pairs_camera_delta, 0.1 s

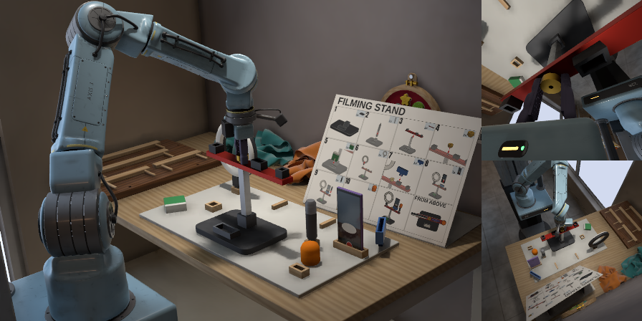R 6 -6 1613, 6 94 34, 28 31 -91, 28. Base. Camera 738, -7 -94 -33

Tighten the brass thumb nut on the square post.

position x=-3 y=+0 z=+0 rotation rx=+0.7 ry=+10.6 rz=+3.8 grip=-28 | base forward=+0 left=+0 turn_left=+0.0
